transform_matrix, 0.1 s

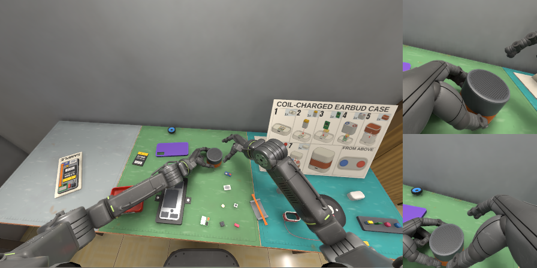R 487 -94 909, 6 57 -82, 99 -10 -1, 79, tips 13 -7 104, 20 82 106, 5 86 105, -8 34 56, -17 33 51. L 492 -41 830, 9 -86 -50, -99 -10 0, 56, tips 11 -6 105, 19 -75 106, 5 -73 105, -8 -35 48, -18 -34 43. Base. Camera 130 0 1438, 64 0 -77, 0 -100 0
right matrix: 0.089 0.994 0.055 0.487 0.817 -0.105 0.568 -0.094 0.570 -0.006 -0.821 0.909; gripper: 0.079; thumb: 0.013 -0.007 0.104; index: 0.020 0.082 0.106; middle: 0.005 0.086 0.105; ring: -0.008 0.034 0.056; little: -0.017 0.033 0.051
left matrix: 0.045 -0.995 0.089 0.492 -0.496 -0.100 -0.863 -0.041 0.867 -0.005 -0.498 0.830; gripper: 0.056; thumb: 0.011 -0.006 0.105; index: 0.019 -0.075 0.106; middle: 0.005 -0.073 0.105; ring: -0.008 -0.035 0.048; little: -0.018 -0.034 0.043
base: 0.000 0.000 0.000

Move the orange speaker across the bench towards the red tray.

right matrix: 0.090 0.994 0.056 0.487 0.816 -0.106 0.568 -0.090 0.570 -0.005 -0.821 0.903; gripper: 0.078; index: 0.020 0.086 0.105; ring: -0.009 0.034 0.056
left matrix: 0.046 -0.995 0.088 0.490 -0.495 -0.099 -0.863 -0.040 0.867 -0.004 -0.497 0.824; gripper: 0.041; thumb: 0.017 -0.050 0.091; index: 0.018 -0.052 0.103; middle: 0.004 -0.051 0.100; ring: -0.008 -0.035 0.047; little: -0.018 -0.035 0.042
